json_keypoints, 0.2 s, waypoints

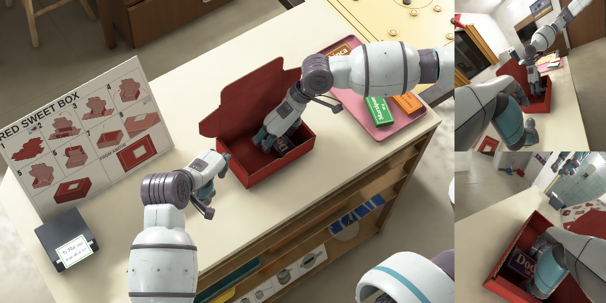R 707 -15 27, 11 -5 -99, -1 100 -6, 64, tips 21 17 153, 30 102 154, 5 100 154. L 606 260 190, 1 -20 -98, -50 85 -18, 16, tips 24 -33 133, 26 -84 136, 9 -54 93. Base. Camera -32 662 1627, 42 -29 -86, -55 -84 1
{"right": {"points": [693.8, -8.8, 145.8, 707.4, -57.0, 29.0, 706.2, 26.6, 24.4], "thumb": [21.1, 16.6, 152.8], "index": [30.1, 101.8, 154.3], "middle": [5.5, 99.8, 154.4]}, "left": {"points": [604.5, 283.9, 308.1, 596.8, 275.4, 187.3, 614.6, 245.2, 193.6], "thumb": [24.0, -33.1, 133.2], "index": [25.6, -84.2, 135.6], "middle": [8.6, -54.0, 92.7]}, "base": [0.0, 0.0, 0.000]}

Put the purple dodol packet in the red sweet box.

{"right": {"points": [693.8, -8.7, 159.8, 707.4, -57.7, 43.1, 706.2, 27.2, 38.3], "thumb": [21.1, 16.4, 152.9], "index": [30.1, 102.5, 154.3], "middle": [5.5, 100.0, 154.4]}, "left": {"points": [604.5, 283.9, 308.2, 596.9, 275.4, 187.4, 614.7, 245.2, 193.6], "thumb": [23.9, -33.0, 133.2], "index": [25.6, -83.8, 134.8], "middle": [8.6, -54.0, 92.1]}, "base": [0.1, 0.0, 0.000]}
